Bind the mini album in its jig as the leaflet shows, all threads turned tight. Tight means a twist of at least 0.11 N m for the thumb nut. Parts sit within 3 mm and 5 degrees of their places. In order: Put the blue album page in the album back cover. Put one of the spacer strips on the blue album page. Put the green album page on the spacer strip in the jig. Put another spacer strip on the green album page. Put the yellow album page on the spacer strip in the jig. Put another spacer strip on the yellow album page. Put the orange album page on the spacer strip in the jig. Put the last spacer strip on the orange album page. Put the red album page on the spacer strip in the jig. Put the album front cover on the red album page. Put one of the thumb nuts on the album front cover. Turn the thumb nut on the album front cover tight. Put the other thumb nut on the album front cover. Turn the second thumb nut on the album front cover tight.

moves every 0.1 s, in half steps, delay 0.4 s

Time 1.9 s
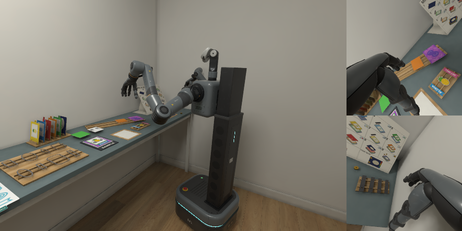C516 R545557719500600500431500572096t517487622i529606624m506607625r482607621e618574675 L429550546500600501570501428096t517513622i529394623m506393625r482393621e486564477

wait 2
Rr501490501
Rr504458495
Rr505437468
Rr503450449
Rr501479455
hold
Rr500500492
hold
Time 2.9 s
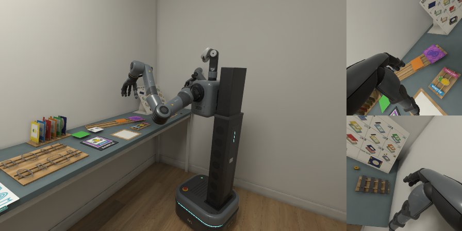C516 R545557719500600500431500572096t517487622i529606624m506607625r487550602e618574675 L429550546500600501570501428096t517513622i529394623m506393625r482393621e486564477

Rt500506502i499494501m500494500
R500498500t500511502i499489501m500488500e510492502
Rt500512501i499489500m500488500e513490503
Rt500512500i499488500m500488500
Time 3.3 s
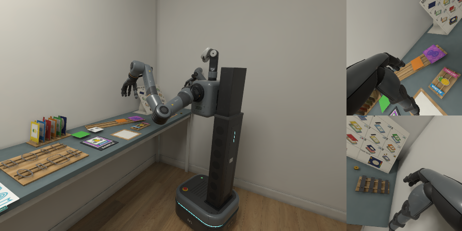C516 R545557719500600500431500572096t517487622i529606624m506607625r487540567e618574675 L429550546500600501570501428096t517513622i529394623m506393625r482393621e486564477

Rt500510500i499488500m500488500
Rt500511500i499487500m500488500
Rt500513500i499488500m500488500
Rt500511500i499488500m500488500
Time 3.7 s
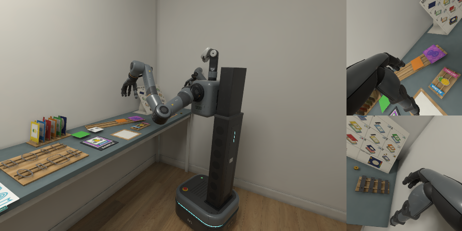C516 R545556719500600500431500572082t517497624i528595625m506596625r487540567e619572676 L429550546500600501570501428096t517513622i529394623m506393625r482393621e486563477

Rt500510500i499488500m500488500 B499500503
Rt500509500i499490500m500488500 B498500510
Rt500510500i500495500m500495500 B497500521
Rt500502500i500499500 L501500497 B495500531
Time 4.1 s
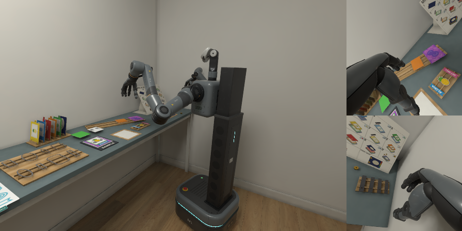C516 R545556719500600500431500572049t517513624i526578625m506579625r487540567e619572676 L429550546500600500570501428096t517513622i529394623m506393625r482393621e486564477

R496498497t501511497i499493498m500493498r500500499 L500500496 B493500540
Rt500503500i500499500m500498500r500500501 B492500547
Rt500509498i500496499m500496499r500500499 B491499555
Rt499496501i500502501m500502501r500501500 B489499562
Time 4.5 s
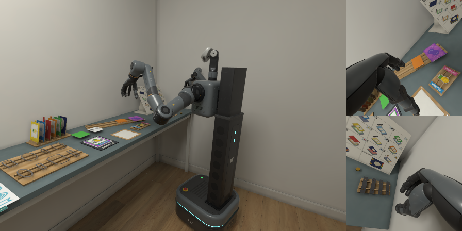C516 R541556718500600500429500570028t517523624i525567625m506567625r487540567e617572676 L430550542500600500572500430096t517513622i529394623m506393625r482393621e489563474

Rt500498501r500501500 L501500497 B488499568
Rt500497501r500500501 B487499572
R500500498i500501500 B487499577
B486499580
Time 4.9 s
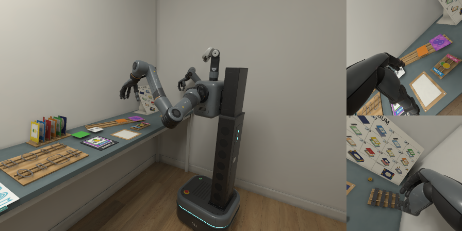C516 R522556708500600500420500560017t517530623i525564624m506564624r487540567e602572678 L436550519500600500581500441096t517513622i529394623m506393625r482393621e504564460

B486499583
B485499583
B486499583
B486499580
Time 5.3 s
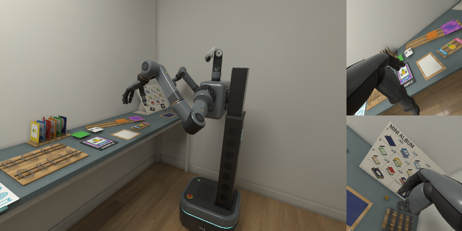C516 R492556686500600500408500539021t517528624i525565625m506566625r487540567e575572675 L455550481500600500592501462096t517513622i529394623m506393625r482393621e539564439

B486499578
B487499575
B488499570
B489499563
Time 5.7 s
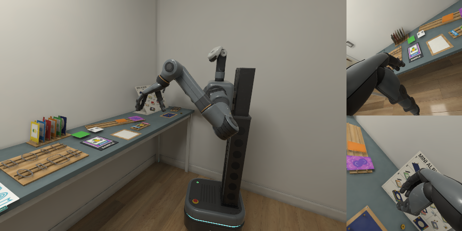C516 R469556656500600501401500515021t517528624i525565625m506566625r487540567e551572666 L483550449499600500599501486096t517513622i529394623m506393625r482393621e574564428

R499500502 B490499557
B491499549
B493499541
R501500503 L497500501 B494499532
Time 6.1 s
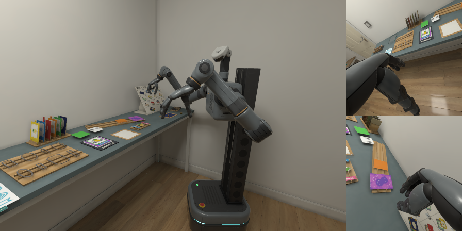C516 R454556625500600501400500493021t517528624i525565625m506566625r487540567e533572654 L513550426499600500600501508096t517513622i529394623m506393625r482393621e606564427

B496499523
B497499514
R500500504 L498498503 B500500506
B505500505
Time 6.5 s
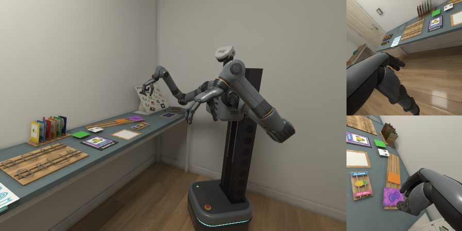C516 R449556605500600501402500479021t517528624i525565625m506566625r487540567e524572645 L536550416499600500598501522096t517513622i529394623m506393625r482393621e625564429

B513500510
B522500518
B530500527
R495504494 L496504495 B538501535
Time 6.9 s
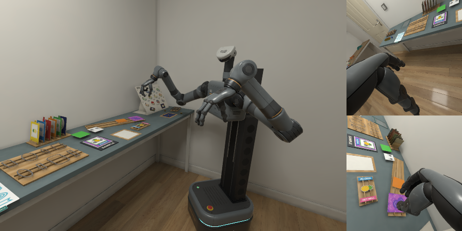C516 R448556600500600501403500476021t517528624i525565625m506566625r487540567e521572643 L541550414499600500597501525096t517513622i529394623m506393625r482393621e628564429

L500502497 B546502541
R498500496 B552502545
B557503547
B562503551
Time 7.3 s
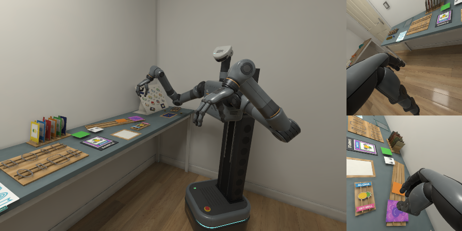C516 R436556589500600500404500471021t517528624i525565625m506566625r487540567e504572634 L538549408499600500595501530096t517513622i529394623m506393625r482393621e624564428

B566504554
R500500497 B570504556
B570504557
B570504555
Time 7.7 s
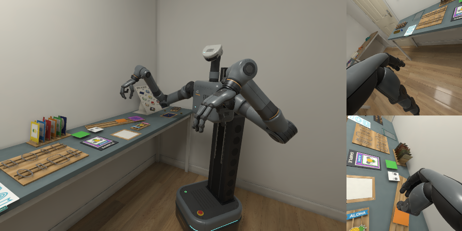C516 R410556559500600500409500458021t517528624i525565625m506566625r487540567e471572611 L536550393499600500590501543096t517513622i529394623m506393625r482393621e618564424

B570504555
B569504554
L502500499 B566504551
B561504547
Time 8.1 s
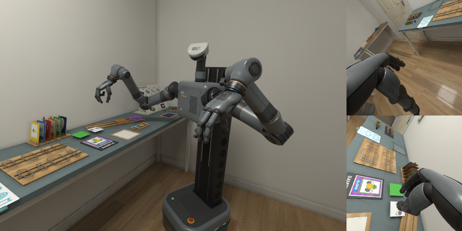C516 R386556521500600500416500445021t517528624i525565625m506566625r487540567e442572587 L534550376500600500583500556096t517513622i529394623m506393625r482393621e613564420

B557503543
B551503538
B546502533
B538502528
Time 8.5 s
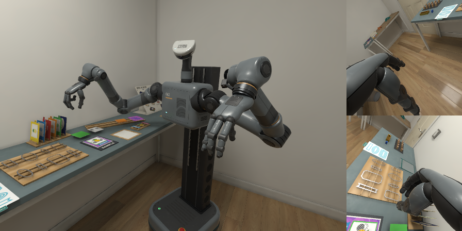C516 R364557470500600500428500431021t517528624i525565625m506566625r487540567e404572540 L537550355500600500571500570096t517513622i529394623m506393625r482393621e605564412

R501498504 L501500502 B530501522
B522501517
R503498508 L501498504 B513501509
R500498506
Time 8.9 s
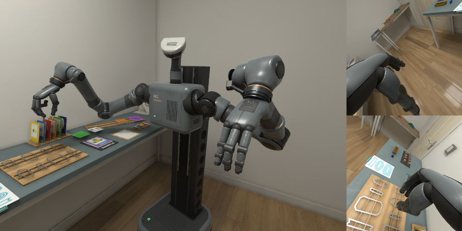C516 R355557436500600501436500423021t517528624i525565625m506566625r487540567e388572512 L540550342500600500563500578096t517513622i529394623m506393625r482393621e601564406

hold
hold
hold
hold
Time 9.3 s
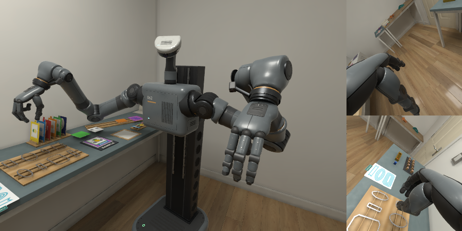C516 R352557423500600501440500420021t517528624i525565625m506566625r487540567e383572504 L541550336500600500559500580096t517513622i529394623m506393625r482393621e600564404

hold
hold
hold
hold
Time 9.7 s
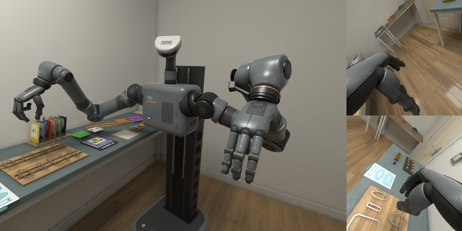C516 R352556424500600500440500420021t517528624i525565625m506566625r487540567e383572504 L541550337500600500560501580096t517513622i529394623m506393625r482393621e600564404

hold
R500502500 L500502500 B500500500
R500510500e500510500 L500508500e500510500
R500518500e500520500 L500518500e500520500
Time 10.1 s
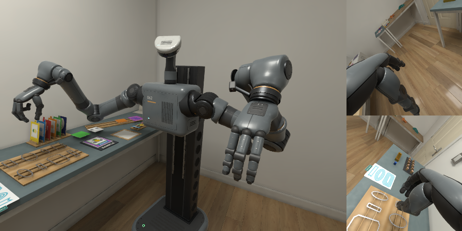C516 R352556423500600500440500420021t517528624i525565625m506566625r487540567e383572504 L541550337500600500559501580096t517513622i529394623m506393625r482393621e600564404

R500520500e500522500 L500522500e500522500
R500512500e500512500
hold
hold
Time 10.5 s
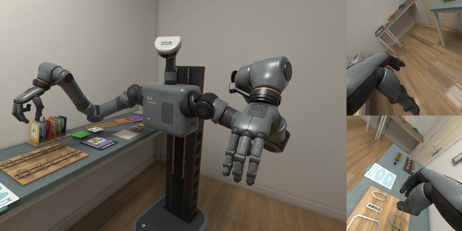C516 R352558423500600500440500420021t517528624i525565625m506566625r487540567e383573504 L541551337499600500559501581096t517513622i529394623m506393625r482393621e600564405

hold
hold
E499500
E487498
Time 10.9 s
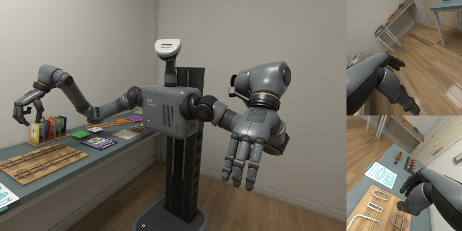C516 R352560423500600500440500420021t517528624i525565625m506566625r487540567e383576504 L541553337500600500559501581096t517513622i529394623m506393625r482393621e600567404

E463494
E432489
E400484
E373479
E354476
E345475
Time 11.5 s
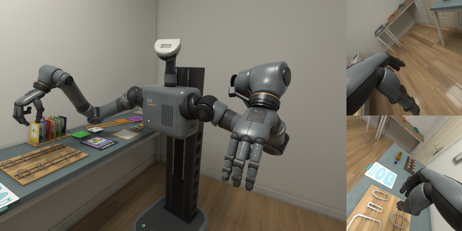C516 R352560423500600500440500420021t517528624i525565625m506566625r487540567e383576504 L541553337500600500559501580096t517513622i529394623m506393625r482393621e600567404

E346475
E358477
E379480
E408485
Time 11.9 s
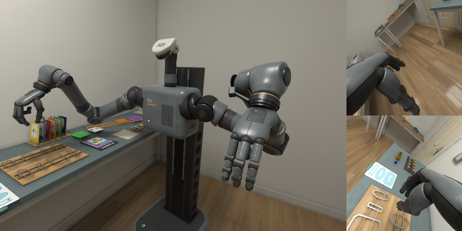C516 R352560423500600500440500420021t517528624i525565625m506566625r487540567e383576504 L541553337500600500559501580096t517513622i529394623m506393625r482393621e600567404

E443491
hold
hold
hold
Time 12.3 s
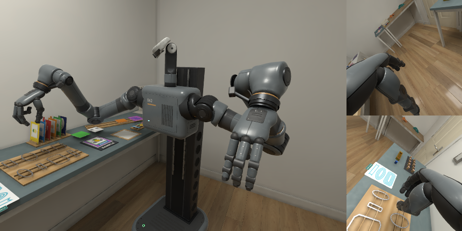C516 R352560423500600500440500420021t517528624i525565625m506566625r487540567e383576504 L541553337500600500559501580096t517513622i529394623m506393625r482393621e600567404

hold
hold
hold
hold
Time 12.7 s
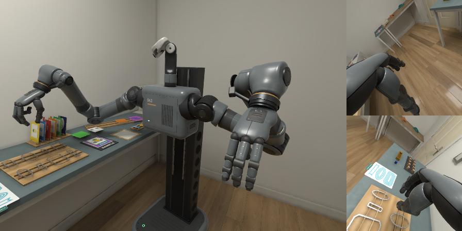C516 R352560423500600500440500420021t517528624i525565625m506566625r487540567e383576504 L541553337500600500559501580096t517513622i529394623m506393625r482393621e600567404

R498494500498502500500
R490476497492506503500
R479446494481512508500e498498480
R469416495469518511500e498498468
R460386502459524515500e498494460
R449358516449532516500e497488452 L500500500
R445338534439538515500e498484442
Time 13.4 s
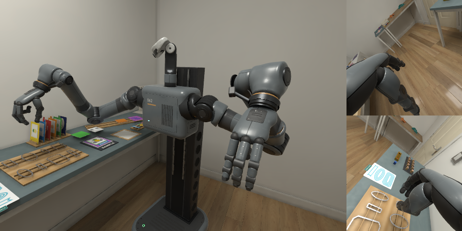C516 R350556423498600496437496422021t517528624i525565625m506566625r487540567e383575502 L541553337500600500559501580096t517513622i529394623m506393625r482393621e600567404

R442326559431542514500e499478436
R441324587425548512500e502472429
R441332617416552507500e507466421
R443354643411552500500e513460416
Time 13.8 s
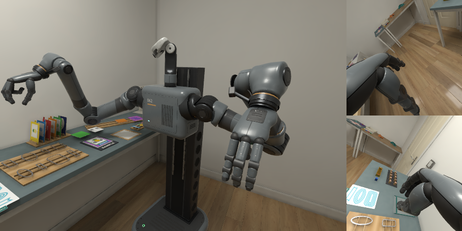C516 R342534423486595470427470438021t517528624i525565625m506566625r487540567e382574495 L541553337500600500559501581096t517513622i529394623m506393625r482393621e600567404

R444388663413554494500e517452416
R446428671414554485500e523446415
R450472665417552479500e529440416
R454514646424548472500e536436422
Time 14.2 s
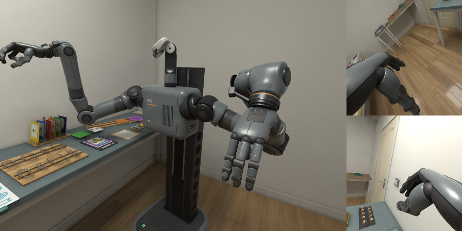C516 R327492443460559430418443499021t517528624i525565625m506566625r487540567e383565475 L541553337500600500559501581096t517513622i529394623m506393625r482393621e600567404

R459546621432544467500e544434423
R466570590441538462500e547430432
R474586557451532459500e550432440
R483590530461528458500e556432445
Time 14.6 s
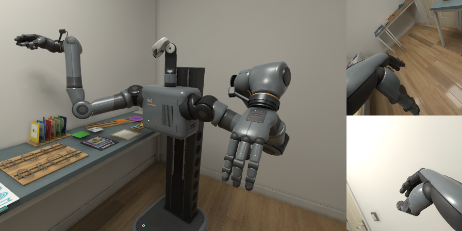C516 R317479475439523424422467553021t517528624i525565625m506566625r487540567e387555461 L541553337500600500559501580096t517513622i529394623m506393625r482393621e600567404

R492586505471522459500e557436453
R499576488480516462500e552444464
R503566475486512467500e551452470
R507554471493508471500e549458474
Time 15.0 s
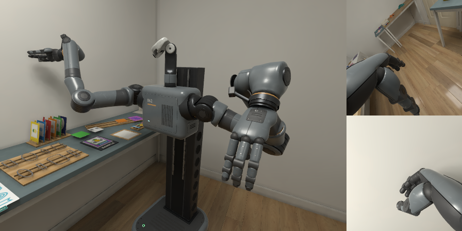C516 R309492495424510436438516577021t517528624i525565625m506566625r487540567e397540447 L541553337500600500559501580096t517513622i529394623m506393625r482393621e600567404

R509538471497504476500e540462483
R509528473498502482500e531472489
R508518479499502488500e525480491
R503510488501500492500e514486496
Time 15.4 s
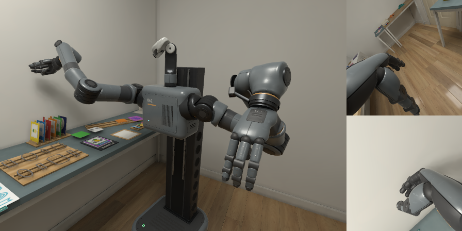C516 R308509494420521444456544578021t517528624i525565625m506566625r487540567e408528439 L541553337500600500559501581096t517513622i529394623m506393625r482393621e600567404

R501506494
hold
hold
hold
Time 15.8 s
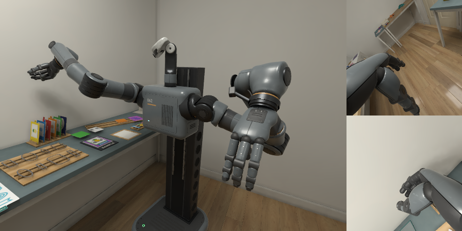C516 R310516488422531445465551578021t517528624i525565625m506566625r487540567e416521436 L541553337500600500559501581096t517513622i529394623m506393625r482393621e600567404

hold
R503506494499502494500
R512518479498506482500e513496494
R522530463497512470500e525496489
R533532456500520464500e533498486
